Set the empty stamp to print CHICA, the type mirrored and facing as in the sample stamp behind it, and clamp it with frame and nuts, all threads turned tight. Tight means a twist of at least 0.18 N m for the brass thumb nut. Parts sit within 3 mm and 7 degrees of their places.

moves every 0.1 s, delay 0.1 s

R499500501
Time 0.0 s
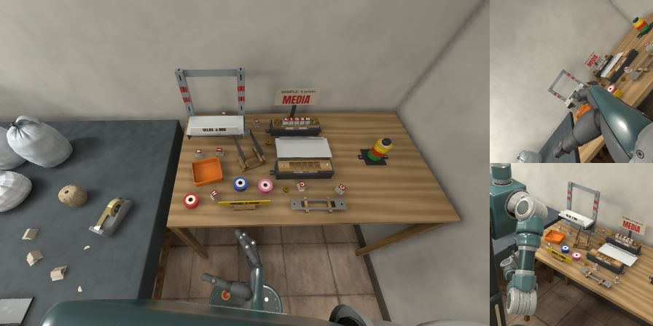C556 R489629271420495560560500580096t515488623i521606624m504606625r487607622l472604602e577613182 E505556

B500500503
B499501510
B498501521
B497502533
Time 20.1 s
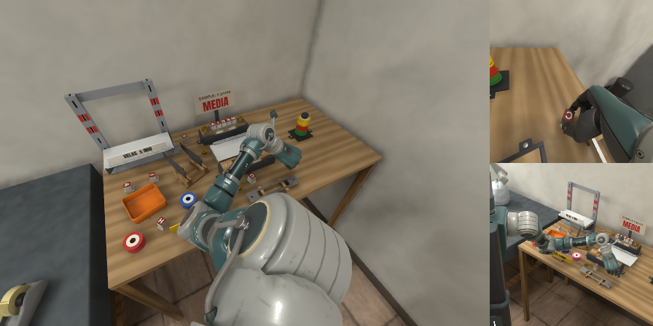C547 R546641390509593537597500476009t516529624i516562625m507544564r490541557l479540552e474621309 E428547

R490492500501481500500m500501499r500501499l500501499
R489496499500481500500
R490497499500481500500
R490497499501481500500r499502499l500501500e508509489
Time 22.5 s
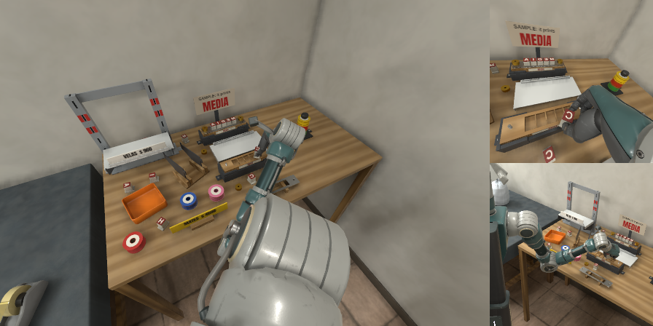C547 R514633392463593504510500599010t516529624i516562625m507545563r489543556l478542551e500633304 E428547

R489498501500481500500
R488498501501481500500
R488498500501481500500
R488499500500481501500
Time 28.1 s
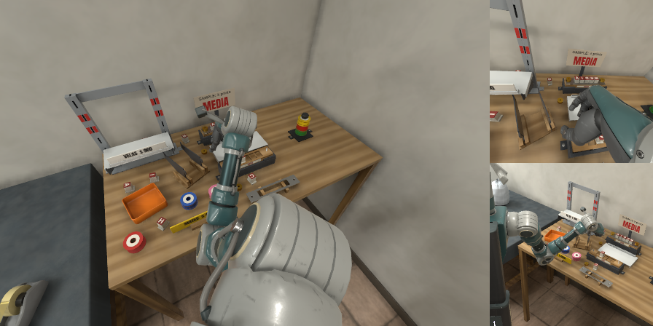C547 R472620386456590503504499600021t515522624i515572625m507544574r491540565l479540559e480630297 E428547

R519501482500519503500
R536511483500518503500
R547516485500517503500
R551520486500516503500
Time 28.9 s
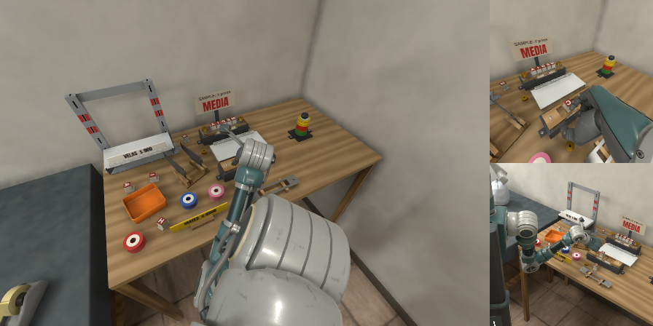C547 R501632375457585530557500582021t515522624i515572625m507544574r491540566l479540559e490638274 E428547

R513525498502519503500e514504473
R510524499502519503500e508502477
R509523499502517502500e504500482
R506519498502512501500e507501487
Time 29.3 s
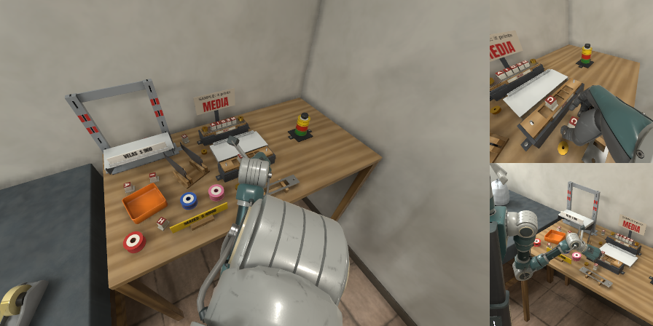C547 R506641375463583542575500566021t515522624i515572625m507544574r491540566l479540559e494639264 E428547

R504515498501507501500e512502491
R502509499500503500500e510501496
R501503499
hold
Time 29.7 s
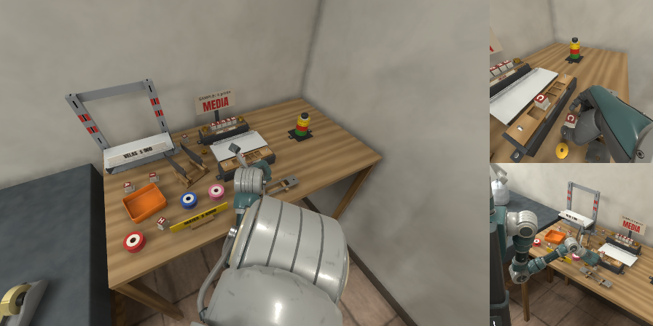C547 R507646376466582547581500559021t515522624i515572625m507544574r491540566l479540559e498639261 E428547

hold
R505509501e514503500
R509519503e528504498
R508522502500499500500e531503496
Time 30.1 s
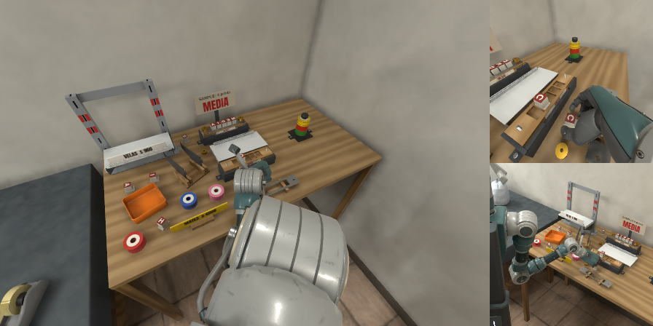C547 R509649376466582546581500559021t515522624i515572625m507544574r491540566l479540559e504640260 E428547

R504517500e525501496
R501509498e514500497
R500503498
hold
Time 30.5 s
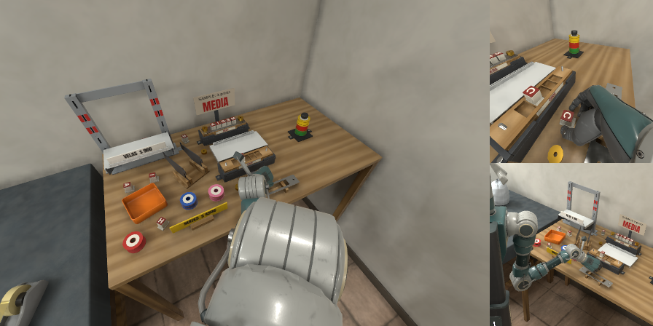C547 R510655376466582546580500559021t515522624i515572625m507544574r491540566l479540559e510640259 E428547

Rt500502500i500497500
Rt500504500i500495500
hold
Rt499504500i499495500
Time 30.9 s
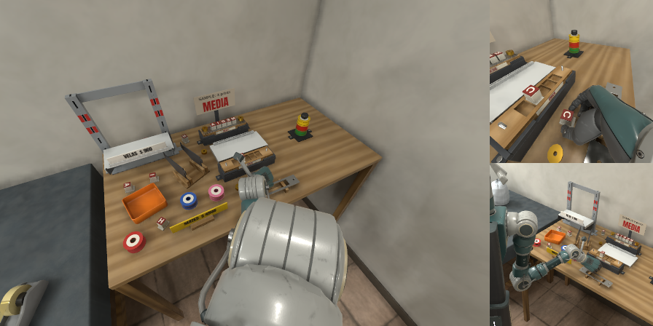C547 R510655376466582546580500559016t516525624i515568626m507544574r491540566l479540559e510640259 E428547

Ri500495500
Rt500503500i500495500
Rt500503500i500494500
Rt500503500i500494500
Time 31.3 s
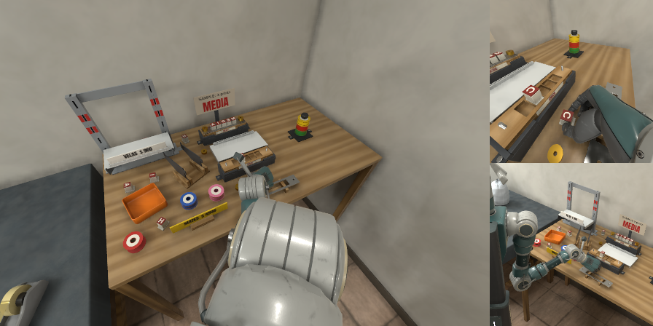C547 R510655376466582546580500559010t515528624i515563626m507544574r491540566l479540559e510640259 E428547

Rt500501500i500498499
Rt500506499i501494498m500500499
Rt501512497i502489496m500500497r499500497l500500497
Rt501515496i502486496
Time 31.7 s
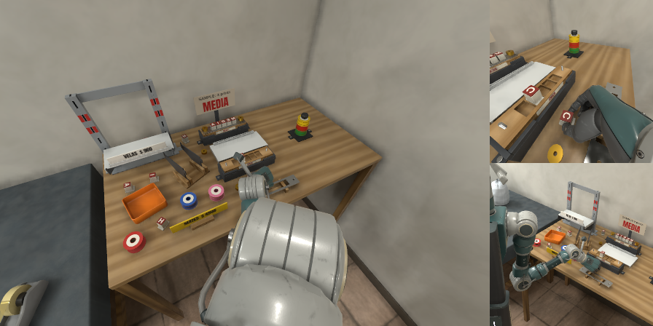C547 R510655376466582546580500559009t515529624i516561625m507544572r490540564l479540558e510640259 E428547

Rm500500497r500500497
Rt501515496i502486495m500500497r500500497l501501498
Rm500500497l501501498
Rm500500497r500500497l501501498
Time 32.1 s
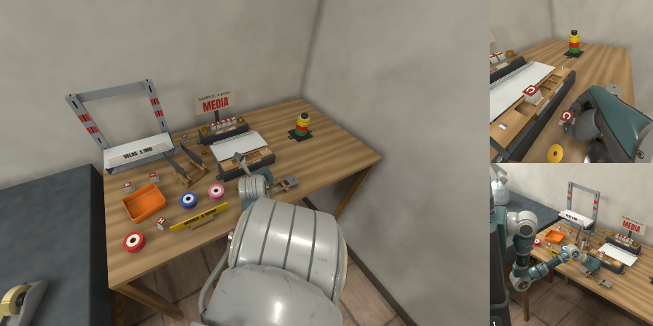C547 R510655376466582546580500559009t515529624i515560625m507544569r490540561l479540555e510640259 E428547

Rt502515496m500500497r500501497l500500498
hold
Rm500500497r500501498l500500498
R500500500
R499499500m500500497r500501498l500501498
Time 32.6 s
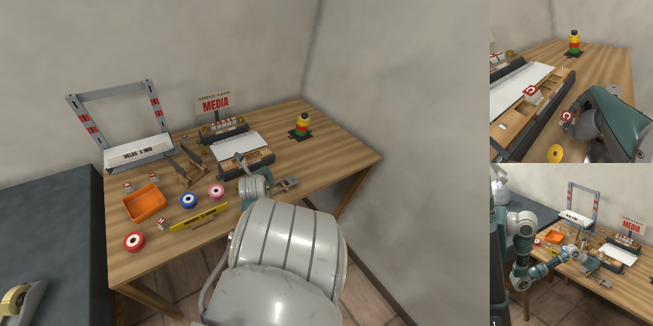C547 R510655376466582546580500559009t515529624i516560625m507544565r490541558l479541552e510640259 E428547

R499499500
hold
Rm500501499r499502499
hold
R501493499e509501504
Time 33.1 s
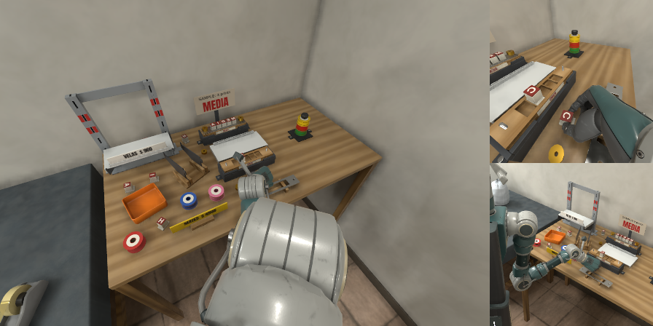C547 R510655377466582546580500559009t515529624i515560625m507545563r490543556l478542551e509640259 E428547

R501481499e522501509
R502467502e534501520
R503457506500502500500e538499532
R505458518500504500500e523498545
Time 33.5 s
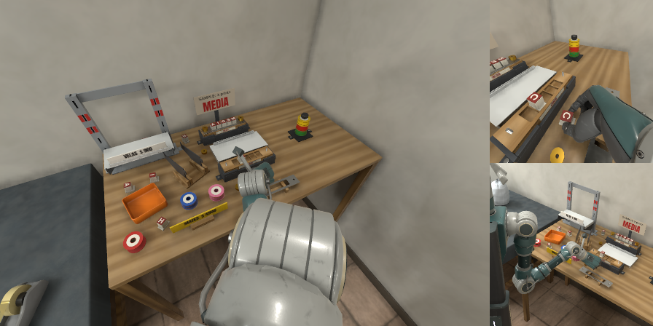C547 R510645378466582547581500559009t515529624i515560625m507545562r490543556l478542551e522641267 E428547

R508468535500507500500e502497555
R510480545500508501500e492495556
R511488545500508500500e491493550
R510496535500507500500e493493536
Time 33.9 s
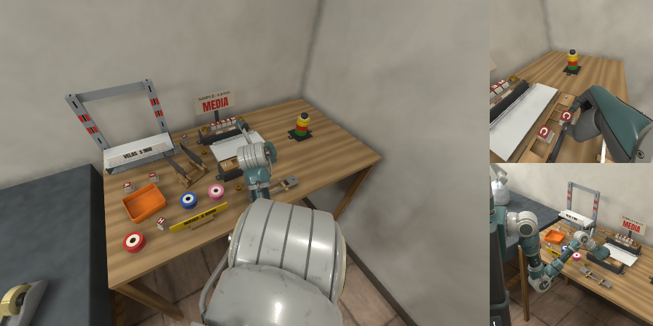C547 R514633393470581550586501551009t515529624i515560625m507545562r490543556l478542551e521639289 E428547

R506504523500504500500
R503507511
hold
hold
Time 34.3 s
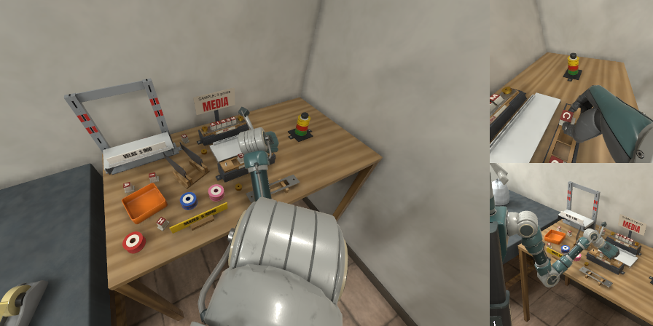C547 R516635402473582551589501546009t515529624i515560625m507545562r490543556l478542551e520637293 E428547

R500500499
hold
hold
R501501499497501501500
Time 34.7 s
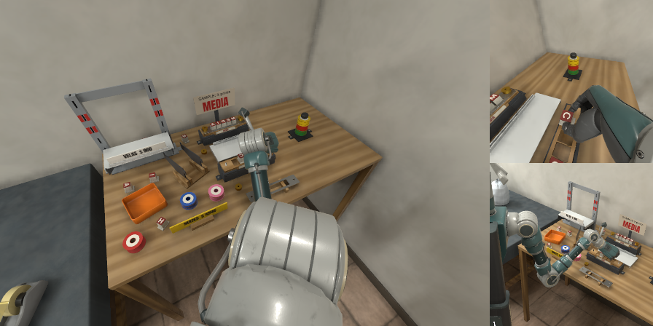C547 R516635402473582551589500546009t515529624i515560625m507545562r490543556l478542551e520637293 E428547

R502504499493501502500
R503507499491500503500
R503508499491500503500
R502509499493500502500
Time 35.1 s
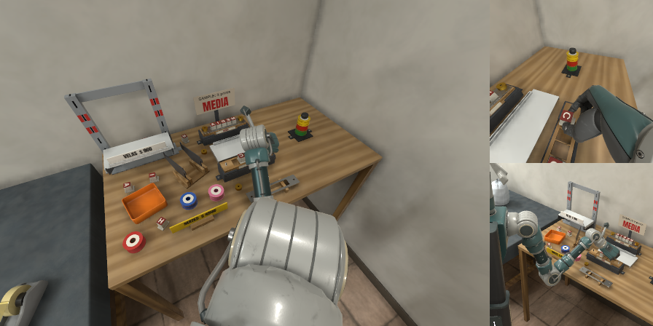C547 R517637402471585543589508545009t515529624i515560625m507545562r490543556l478542551e519636298 E428547

R501509499495500501500
R500506499498500501500
R500503500
R501501501
